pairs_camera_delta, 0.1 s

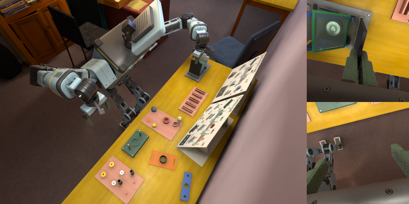R -272 64 902, 1 56 83, -58 68 -45, 110. L 325 -300 1335, 1 55 83, -58 68 -44, 5. Base. Camera 1112, -1 -56 -83

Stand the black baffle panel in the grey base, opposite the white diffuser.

R: position x=+0 y=+0 z=+0 | L: position x=+0 y=+3 z=+5 rotation rx=+0.0 ry=+0.2 rz=-0.1 grip=-5 | base forward=+0 left=+0 turn_left=+0.0
